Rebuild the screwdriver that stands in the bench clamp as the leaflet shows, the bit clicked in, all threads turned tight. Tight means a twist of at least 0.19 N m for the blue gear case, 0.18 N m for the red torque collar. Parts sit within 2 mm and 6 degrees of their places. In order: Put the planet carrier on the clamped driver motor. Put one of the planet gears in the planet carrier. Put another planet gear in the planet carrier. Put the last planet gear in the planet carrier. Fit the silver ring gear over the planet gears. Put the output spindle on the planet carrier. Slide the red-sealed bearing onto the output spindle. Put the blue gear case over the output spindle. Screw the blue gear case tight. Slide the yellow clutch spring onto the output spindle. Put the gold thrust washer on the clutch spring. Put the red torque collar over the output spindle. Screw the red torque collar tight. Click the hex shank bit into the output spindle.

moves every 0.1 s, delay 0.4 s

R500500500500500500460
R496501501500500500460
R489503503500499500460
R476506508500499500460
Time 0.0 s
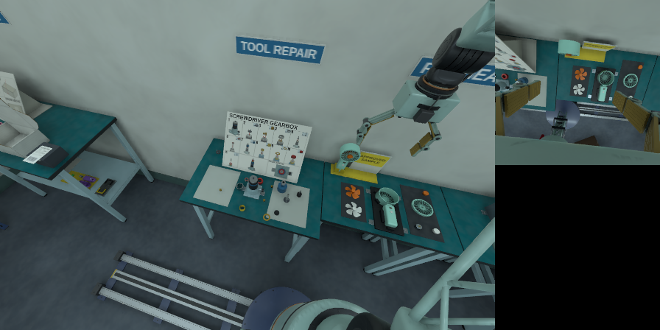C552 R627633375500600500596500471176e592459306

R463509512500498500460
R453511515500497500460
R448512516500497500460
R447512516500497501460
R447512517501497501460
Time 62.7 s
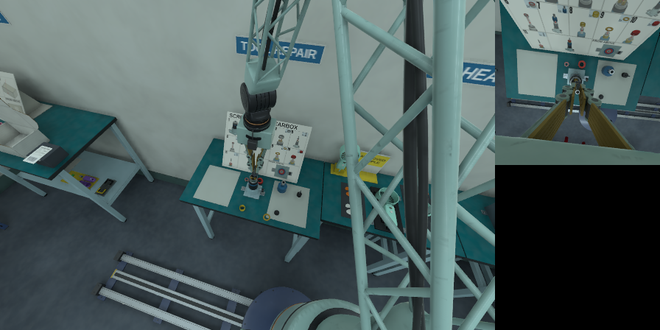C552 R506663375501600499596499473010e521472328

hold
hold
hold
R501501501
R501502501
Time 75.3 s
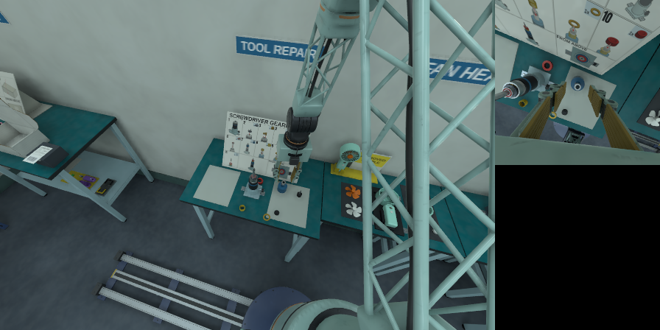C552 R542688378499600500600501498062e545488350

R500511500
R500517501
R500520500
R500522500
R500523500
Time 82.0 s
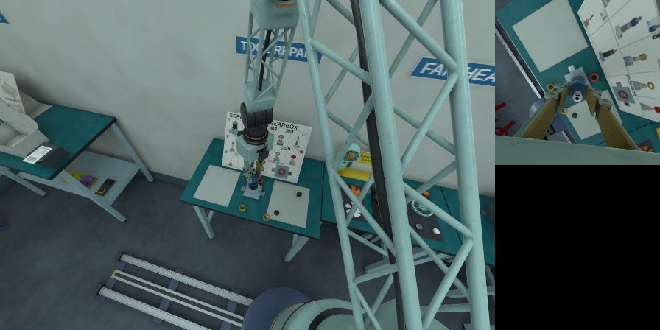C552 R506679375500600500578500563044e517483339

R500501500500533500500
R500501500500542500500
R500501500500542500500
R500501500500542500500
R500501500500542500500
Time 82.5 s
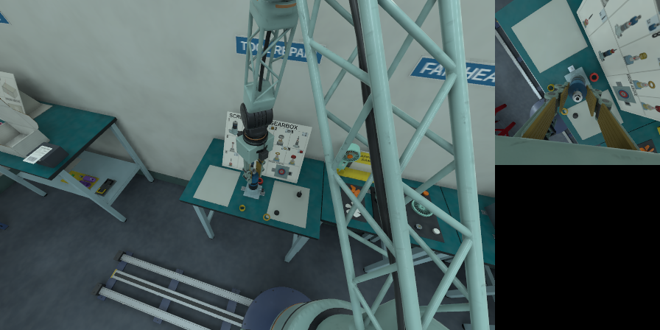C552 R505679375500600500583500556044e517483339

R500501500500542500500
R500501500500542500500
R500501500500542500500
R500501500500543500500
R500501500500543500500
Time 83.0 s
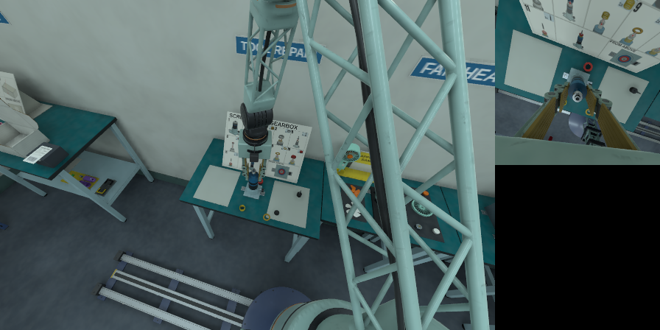C552 R505679375500600500599500486044e517483339

R501501500500542500500
R501501500500542500500
R500501500500542500500
R500501500500542500500
R500501500500542500500
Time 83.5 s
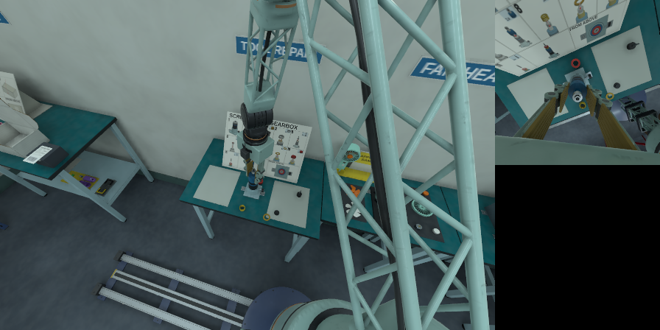C552 R505679375500600500556500417044e517483339

R501501500500542500500
R501501500500542500500
R501501500500542500500
R500501500500542500500
R500501500500542500500
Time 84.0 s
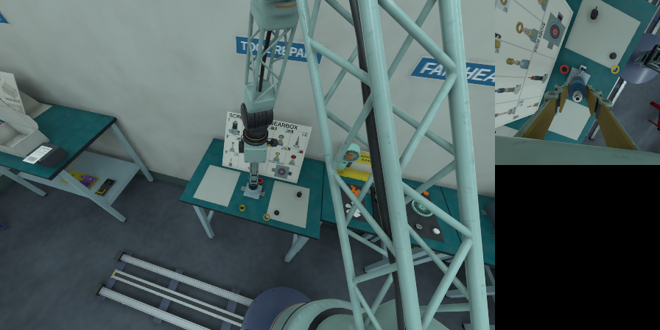C552 R505679375500600500492500400044e517483339

R500501500500540500500
R501501500500526500500
hold
R500501500500502500500
hold
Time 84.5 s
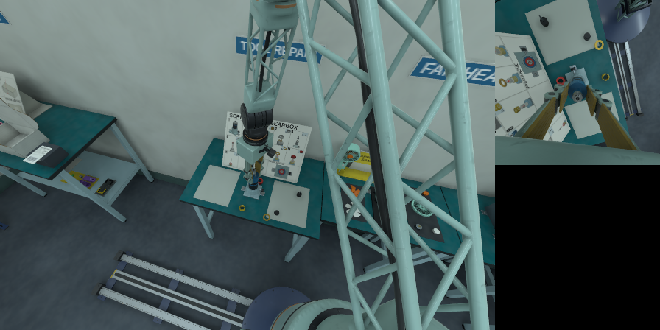C552 R505679375500600500421500438044e517483339

hold
R501501500500500500511
hold
hold
hold
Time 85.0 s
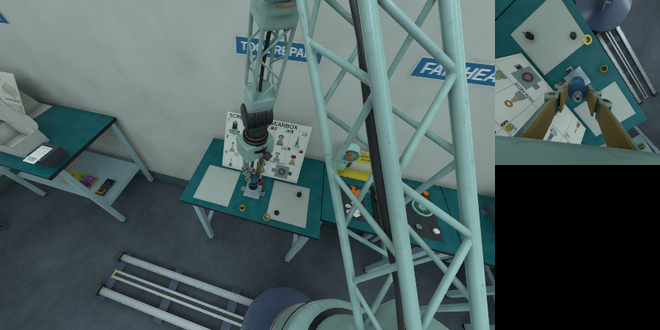C552 R505679375500600500413500451044e517483339

R499500500500497500500
R499500500500483500500
R500500500500468500500
R500500500500460500500
R500500500500459500500
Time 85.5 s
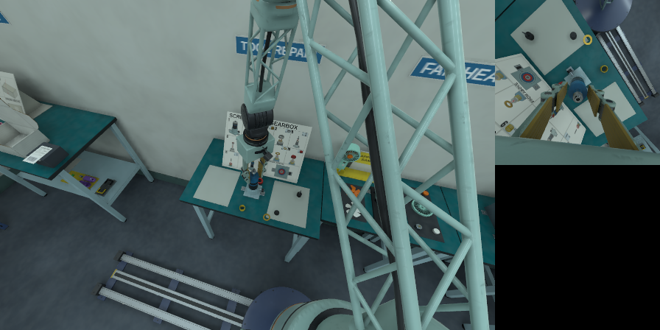C552 R505680375500600500413500450056e517483339

R500500500500459500500
R500500500500459500500
R500500500500459500500
R500500500500459500500
R500500500500459500500
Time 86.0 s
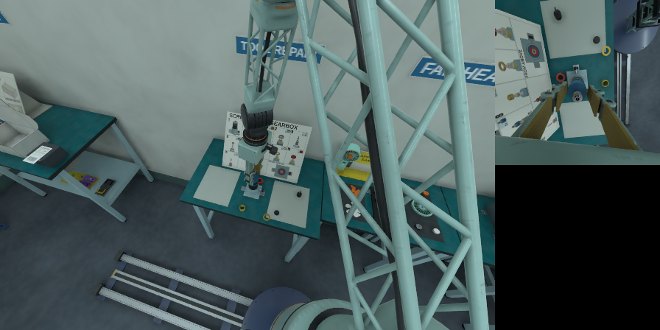C552 R505680375500600500456500410056e517483340

R500500500500459500500
R500500500500459500500
R500500500500458500500
R500500500500459500500
R500500500500459500500
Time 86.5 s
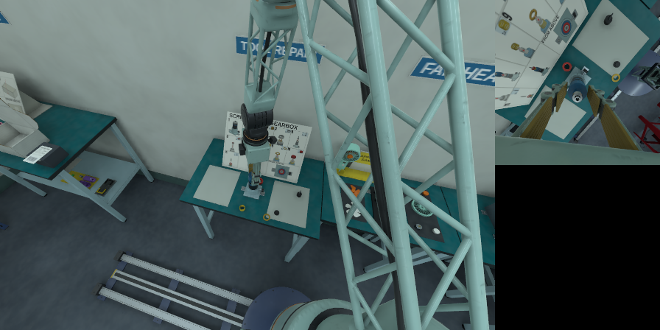C552 R505680375500600500528500404056e517483340

R500500500500459500500
R500499500500459500500
R500499500500459500500
R500500500500459500500
R500501500500459500500
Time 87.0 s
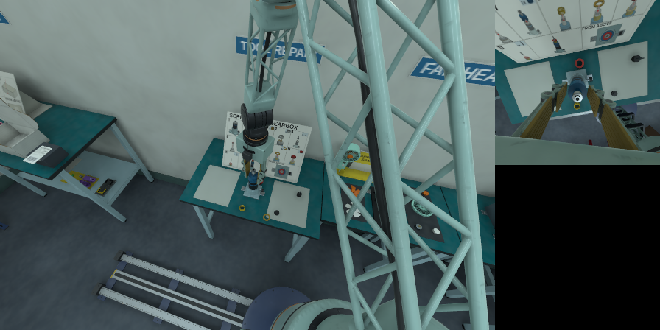C552 R505680375500600500590500456056e517483340

R500500500500459500500
R500499500500459500500
R500500500500459500500
R500500500500459500500
R500500500500459500500
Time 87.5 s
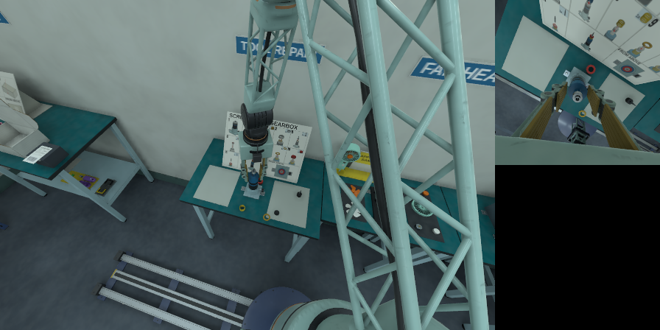C552 R505680375500600500598500521056e517483339

R501500500501459500500
R500500500500459500500
R500500500500459500500
R500500500500459500500
R500500500500459500500
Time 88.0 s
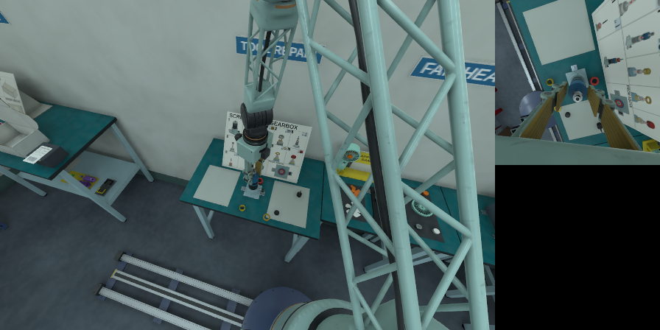C552 R505679375500600500558500582056e517483339

R500500500500459500500
R500500500500459500500
R500500500500459500500
R500500500500459500500
R500500500500459500500
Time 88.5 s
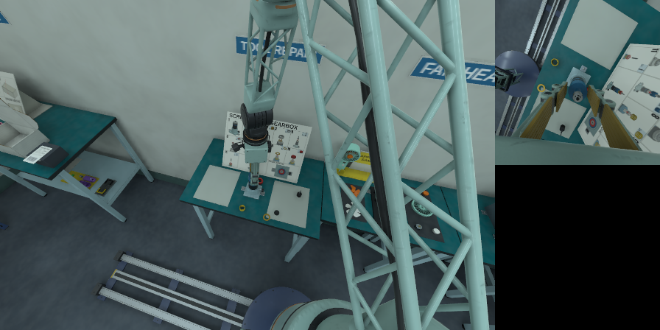C552 R505679375500600500487500599056e517483339

R500500500500459500500
R500499500500459500500
R500499500500459500500
R500500500500461500500
R500501500500475500500
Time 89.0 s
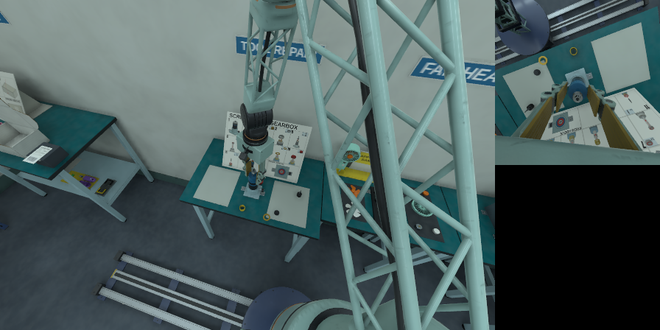C552 R505680375500600500423500564056e517483339

hold
hold
R500499500500501500486
hold
hold
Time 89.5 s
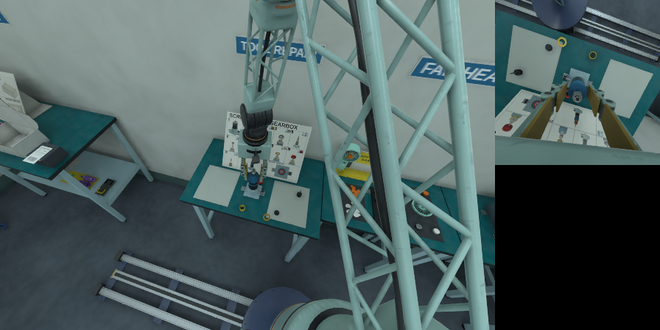C552 R505680375500600500400500509056e517483339

hold
R500501500500502500500
R500501500500516500494
R500501500500532500500
R500501500500541500500
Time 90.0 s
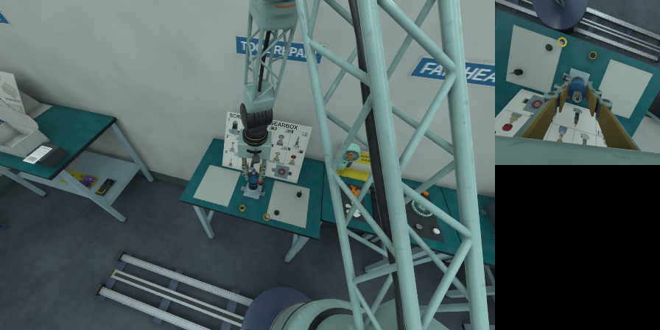C552 R505679375500600500400500510045e517483339

R501501500500542500500
R501501500500541500500
R501501500500542500500
R500501500500542500500
R501501500500542500500
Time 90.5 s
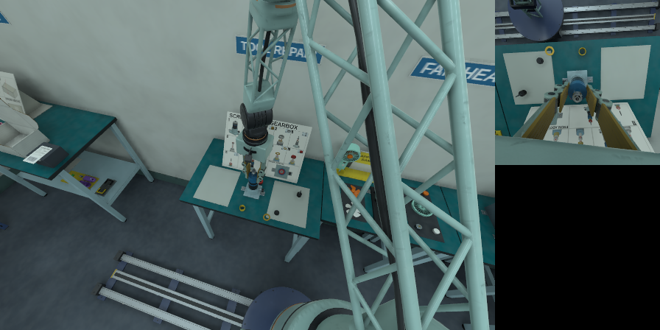C552 R505679375500600500415500552045e517483339

R501501500500541500500
R501501500500541500500
R501501500500542499500
R501501500500542499500
R501501500500542500500
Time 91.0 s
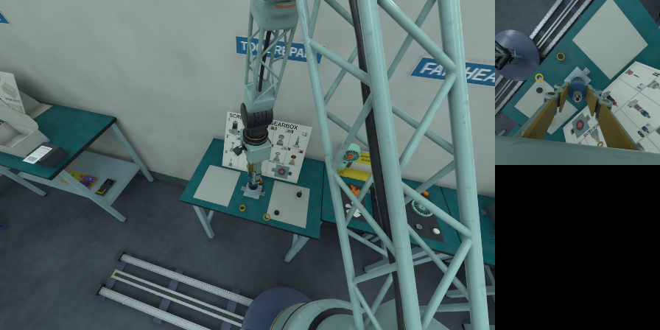C552 R505679375500600500473500596045e517483339

R501501500500542500500
R501501500500541500500
R501501499500541499500
R501501499500541499500
R500501499500542500500
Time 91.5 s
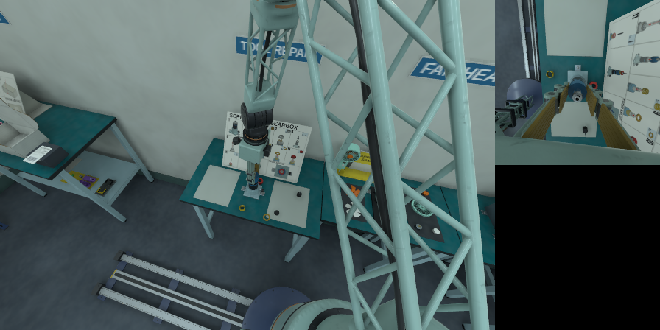C552 R505679375499600500546500589045e517483339

R501501499499542500500
R501501499500541500500
R500501499499541500500
R500501499499542500500
R500501499499542500500
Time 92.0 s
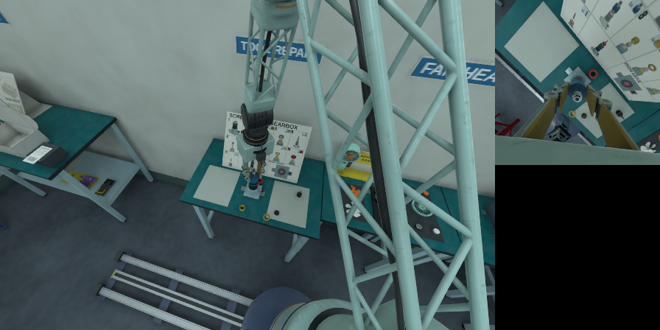C552 R505679375500600500594500534045e517483339

R500501499500541500500
R500501499500541500500
R500501499500541500500
R500501499500542500500
R500501499500541500500
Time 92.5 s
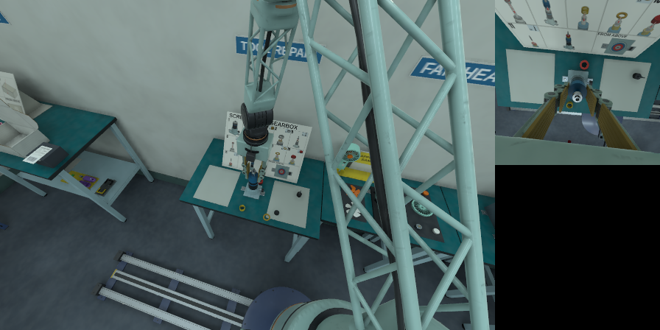C552 R505679376500600500592500461045e517483339

R500501500499541501500
R500501500499541501500
R500501500500542500500
R500501500500542499500
R500501500500541500500
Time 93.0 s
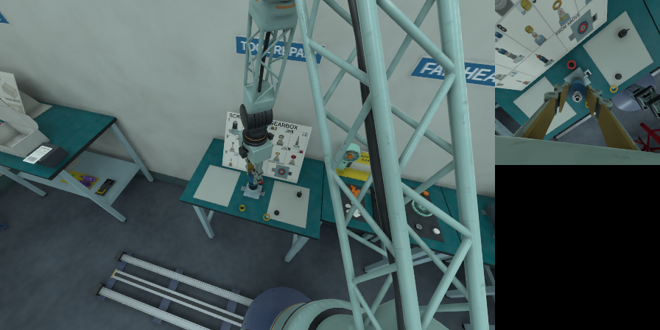C552 R505680375500600500542500409045e517483339

R500501500500541501500
R499501500500541500500
R500501500499541499500
R500500500500541500500
R500500500501539501500
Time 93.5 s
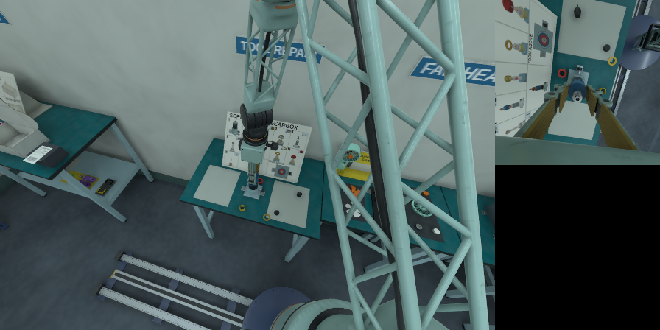C552 R505680375499600500469500405045e517483339

R500500500500525500500
R500500500500510500500
hold
hold
R500500501499500500510
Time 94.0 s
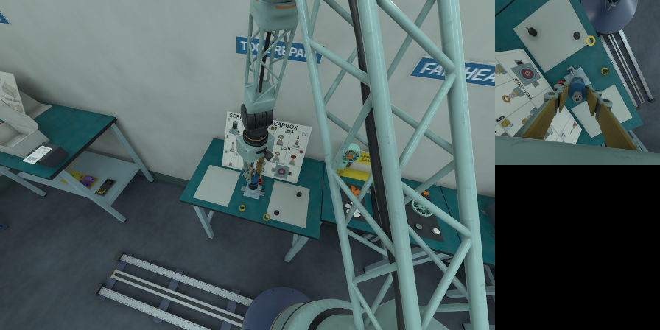C552 R506680375500600500414500449045e517483339

hold
hold
hold
R500500500500497500500
R500500500500483500500
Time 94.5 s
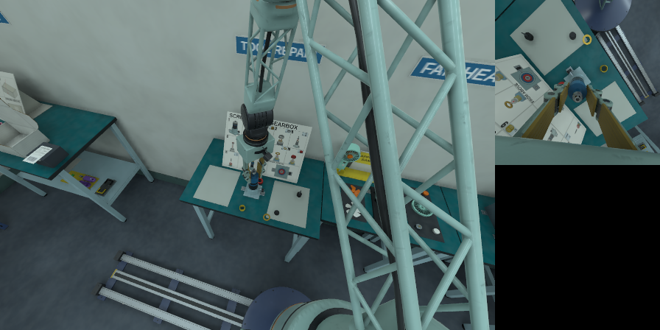C552 R505680375500600500412500452052e517483339

R500500500500468500500
R500500500500460500500
R500500500500459500500
R500500500500459500500
R500500500500459500500
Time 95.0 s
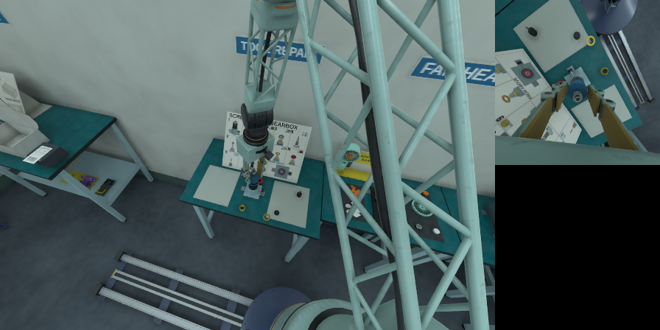C552 R505680375500600500421500439055e517483340

R500500500500458500500
R500500500500459500500
R500500500500459500500
R500500500500459500500
R500500500500459500500
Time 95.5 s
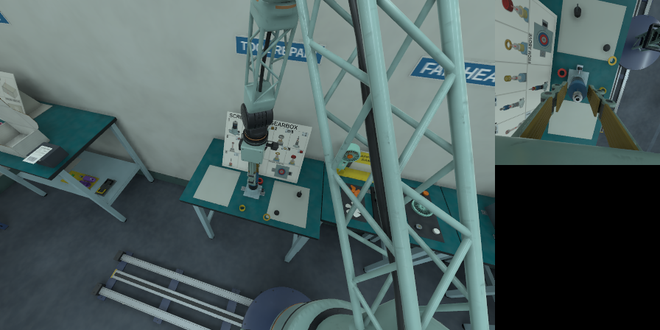C552 R505680375500600500483500401055e517483340

R500500500500459500500
R500500500500459500500
R500500500500459500500
R500500500500459500500
R500500500500459500500
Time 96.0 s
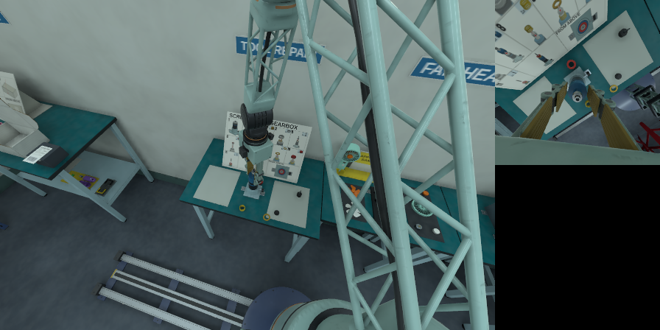C552 R505680375500600500561500421055e517483339

R500500500500459500500
R500500500500459500500
R500500500500459500500
R500500500500459500500
R500500500500459500500
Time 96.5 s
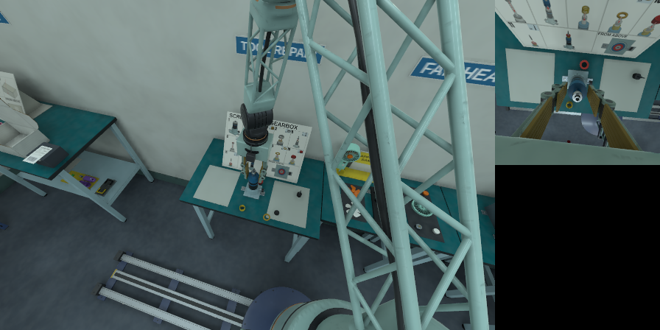C552 R505680375500600500597500476055e517483339

R500500500500459500500
R500500500500459500500
R500500500500459500500
R500500500500459500500
R500500500500459500500
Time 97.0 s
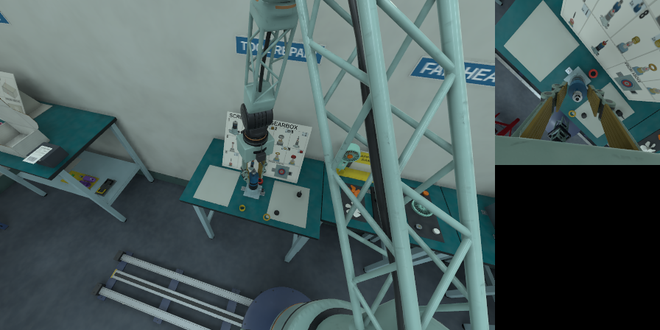C552 R505680375500600500588500548055e517483339

R500500500500459500500
R500500500500459500500
R500500500500459500500
R500500500500459500500
R500500500500459500500
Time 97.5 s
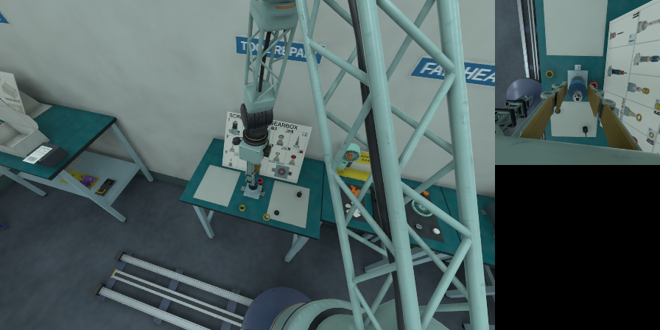C552 R505680375500600500525500597055e517483339

R500500500500459500500
R500500500500459500500
R500500500500459500500
R500500500500459500500
R500500500500459500500
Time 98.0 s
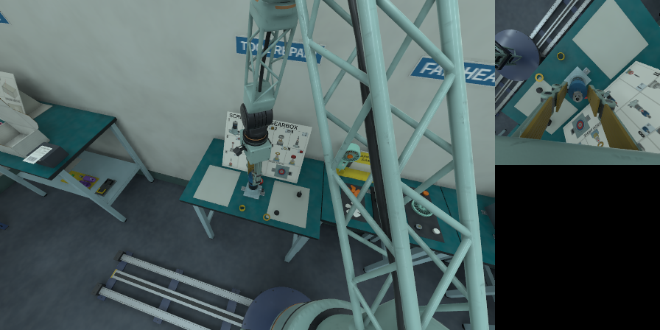C552 R505680375500600500459500591055e517483339

R500500500500459500500
R500500500500462500500
R500500500500475500500
hold
hold
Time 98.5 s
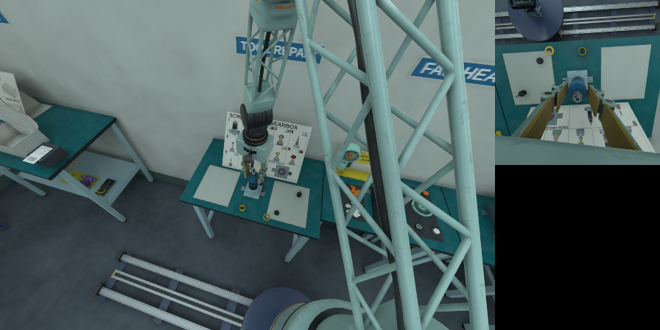C552 R505680375500600500408500539055e517483339

R500500500500501500486
hold
hold
hold
R500500500500503500500
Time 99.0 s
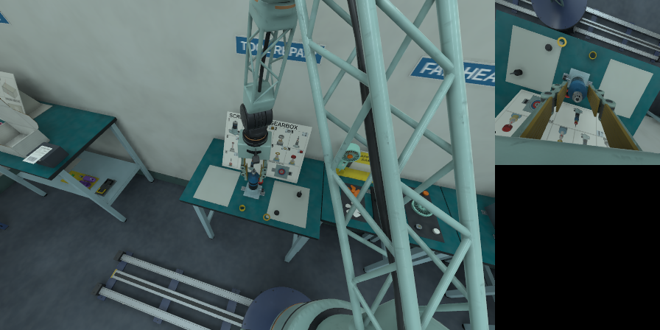C552 R505680375500600500401500511053e517483339

R500500500500516500495
R500500500500531500500
R500500500500540500500
R501500500500542500500
R501500500500541500500
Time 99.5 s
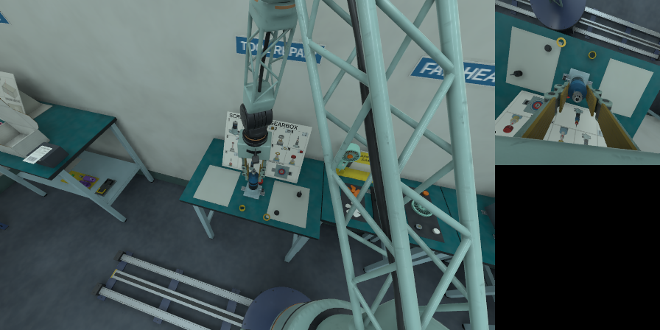C552 R505680375500600500401500514045e517483339

R501500500500541500500
R500500500500541500500
R500500500500541500500
R501500500500541500500
R501500500500542500500
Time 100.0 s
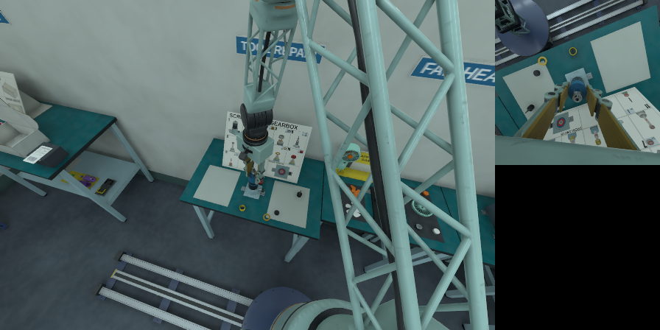C552 R505680375500600500434500575045e517483339

R501500500500541500500
R501500500500541500500
R501500500500541500500
R501500500500541499500
R501500500500541499500
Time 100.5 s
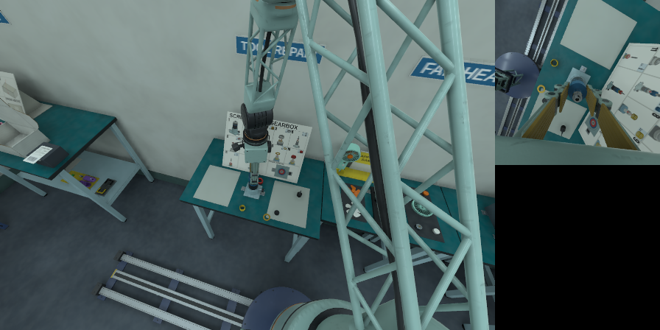C552 R505680375500600500511500599045e517483340

R501500499500541500500
R501500499500541500500
R501500499500541500500
R500500499499541499500
R500500499500541500500
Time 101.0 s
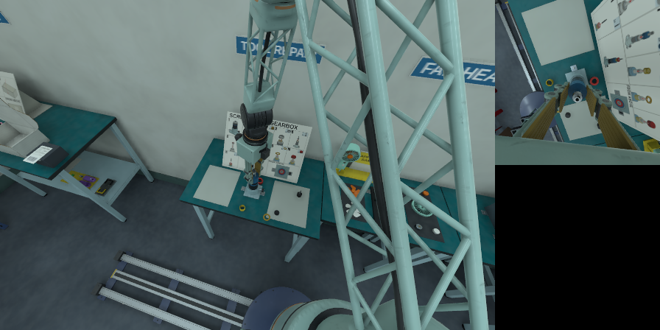C552 R505680375500600500570500571045e517483340

R500500499500541500500
R501500499500541500500
R500500500499541500500
R500500499499541500500
R500500499499541500500
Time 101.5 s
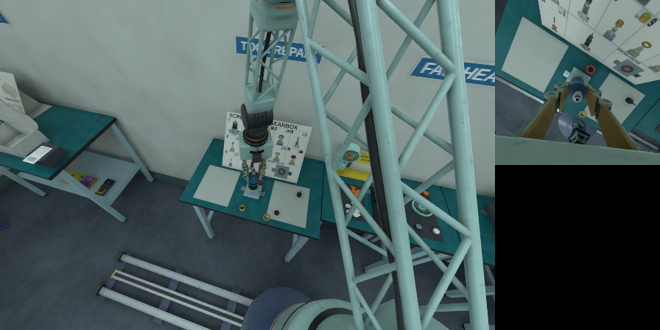C552 R505680375500600501600500498045e517483339

R500500499500541500500
R500500499500542500500
R500500500500542500500
R500500500500541500500
R500500500500541500500
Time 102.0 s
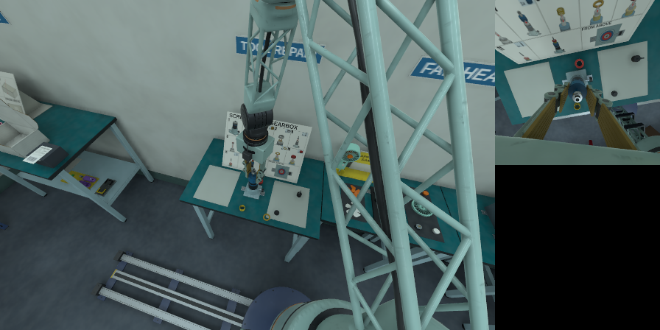C552 R505680375500600500577500436045e517483340

R500500500500541500500
R500500500500541500500
R500500500500541500500
R500500500500541501500
R500500500500541500500
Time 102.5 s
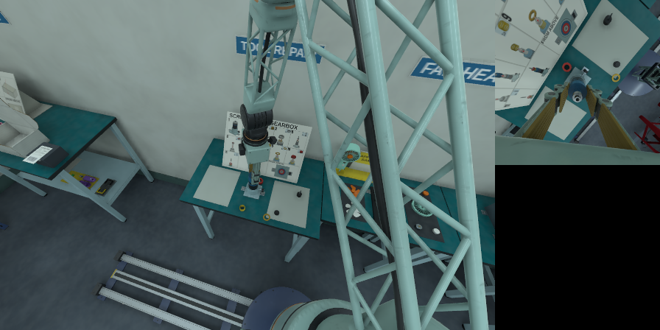C552 R506680375500600500513500401045e517483340

R500500500500541500500
R500500500500541500500
R500500500500538500500
R500500500500525500500
hold
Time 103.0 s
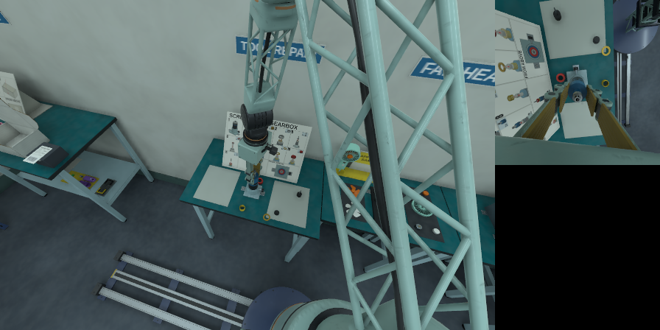C552 R505680375500600500442500418045e517483340

hold
R500500500500500500500
hold
R500500500500500500510
hold
